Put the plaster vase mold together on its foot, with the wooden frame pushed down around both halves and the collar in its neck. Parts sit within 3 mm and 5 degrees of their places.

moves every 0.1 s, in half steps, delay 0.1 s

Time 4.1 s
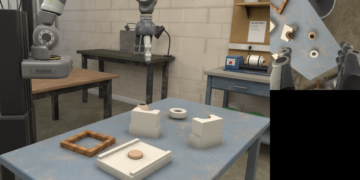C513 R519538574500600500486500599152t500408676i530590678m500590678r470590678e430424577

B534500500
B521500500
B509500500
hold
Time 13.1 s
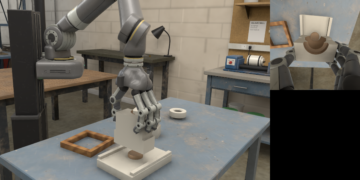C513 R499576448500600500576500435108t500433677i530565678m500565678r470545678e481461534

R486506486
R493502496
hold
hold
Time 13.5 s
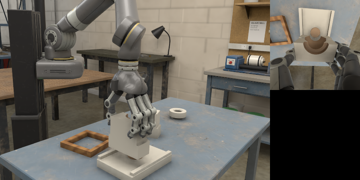C513 R497577446499600500576500435108t500433677i530565678m500565678r470545678e480462532

hold
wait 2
R499496501501502499500
hold
R500500503
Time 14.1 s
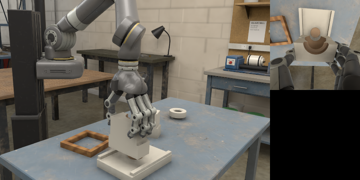C513 R497577446500600500576500435108t500433677i530565678m500565678r470545678e480462532

R501506507
R501516507500500497500
R500524506499502496500
R497522503
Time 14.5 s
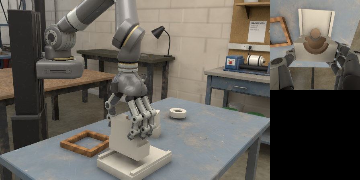C513 R497581447501600500576499435108t500433677i530565678m500565678r470545678e481463532

R499516501
R500510500
R500508500
R501506501
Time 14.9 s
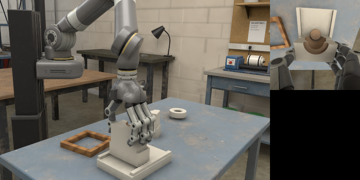C513 R497585447501600500575499434108t500433677i530565678m500565678r470545678e481464531

R503504506
R503500506
R501498504
hold
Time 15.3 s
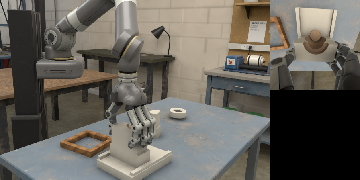C513 R498586448501600500575499434108t500433676i530565678m500565678r470545678e482465531

hold
R500502503t500511500i500490500m500490500
Rt500499500i500499500m500499500
R501502501t500498500i500501500m500501500r500502500
Rt500497500i500502500m500502500r500503500
Rt500497500i500503500m500503500r500505500
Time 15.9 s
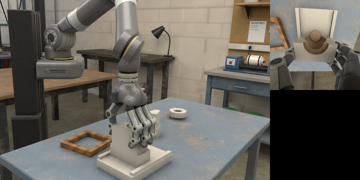C513 R498587448501600500575499434113t500431676i530567678m500567678r470546678e482465531

Rt500494500i500508500m500508500r500512500
Rt500488499i500512500m500511500r500525500
Rt500498500i500502500m500501500r500517500
R497496500t500494500i500506500m500506500r500517500e506502506
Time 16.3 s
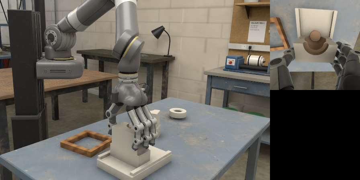C513 R498587448502600500575499434130t500423676i530576678m500576678r470567678e482465531

R499486501t500498500i500503500m500503500r500510500e503498508
R501470501t500497500i500501500m500502500r500508500
R500454500
R500446506
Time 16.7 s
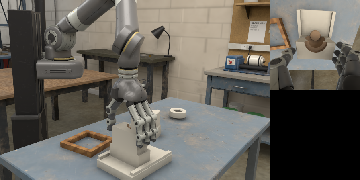C513 R498581448502600500575498434133t500421676i530577678m500577678r470576678e481462533

R504446518
R510454544501498501500
R516464569501492501500
R521476593499486501500
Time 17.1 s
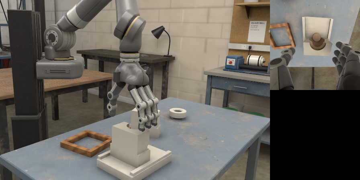C513 R500570457502600500577498436133t500420676i530577678m500577678r470577678e478454542

R524488610500482503500e491458578
R527498616501478501500e489464576
R527506616501476501500
R527510616503476503500
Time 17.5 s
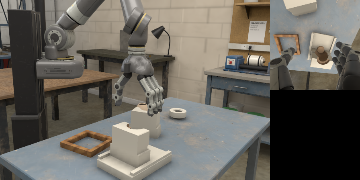C513 R505569482501600499586498449133t500420676i530577678m500577678r470577678e475445559

R525514614501478501500
R525520609500480503500
R522522600500482503500
R521524585501486501500
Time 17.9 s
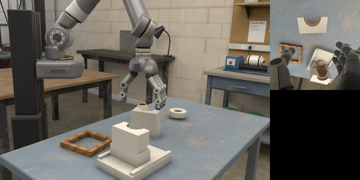C513 R511573507500600499593500464133t500420676i530577678m500577678r470577678e471440571

R515526565503492500500e503504531
R510526544501496501500e510508521
R506524528500498500500e510508510
R503516511
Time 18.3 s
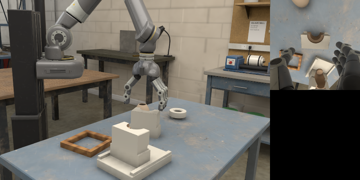C513 R514579518500600499595500468133t500420676i530577678m500577678r470577678e473442577

R500508503
hold
hold
hold
R500504500
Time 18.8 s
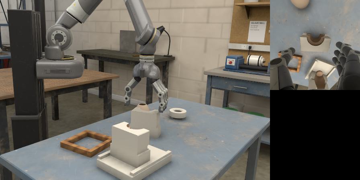C513 R514580518500600500595500468133t500420676i530577678m500577678r470577678e473442577

R500510500
R500522500
R500534500t500505500i500497500m500496500r500497500
R500542500t500513500i500489500m500488500r500489500
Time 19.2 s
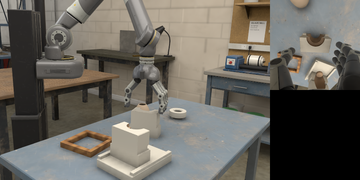C513 R514584518500600500595500468133t500420676i530577678m500577678r470577678e476444575

R500542500i500489500m500488500r500489500
R500536500i500489500m500488500r500489500
R500526500t500505500i500489500m500488500r500489500
R500516500t500492500i500501500m500501500r500489500
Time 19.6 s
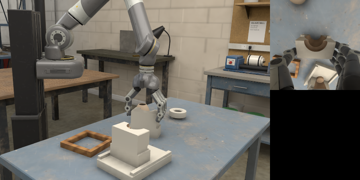C513 R514593518500600500595500468111t500431676i530565678m500565678r470562678e480448573

Rr500489500
Rt500503501i500497500m500496501r500501500
R499500501t500515501i500491500m500490500r500499500
Rt500525501i500486501m500485501r500496500
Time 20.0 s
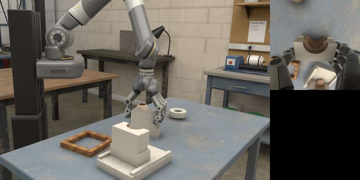C513 R514594518500600500595500468114t500428676i530565678m500565678r470556678e481449572

Rt500523501i500486501m500485501r500492500
Rt500524499i500483500m500482500r500491499
Ri500482500m500480500
Rr500496500
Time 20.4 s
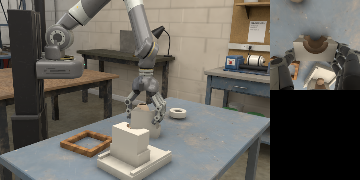C513 R514594518500600500595499468108t500433676i530565678m500565678r470548678e480449572

R500496500t500522500
R500490500
R500474500
R501456499501502501500
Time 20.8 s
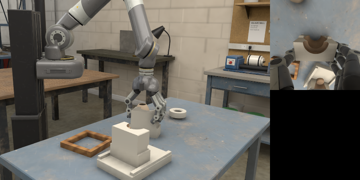C513 R514592518500600500595500468108t500433676i530565678m500565678r470545678e479448573

R500450494501510501500
R500450492500522500500e482484521
R500448486500540500500e489492526
R501452482500558500500
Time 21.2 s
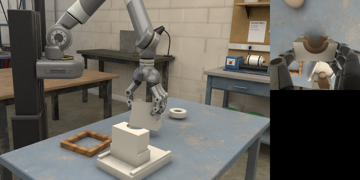C513 R514581516500600500587500451108t500433676i530565678m500565678r470545678e476444578

R501460476500568500500
R500470475500574500500
R501474473500576500500
R501476470500574500500
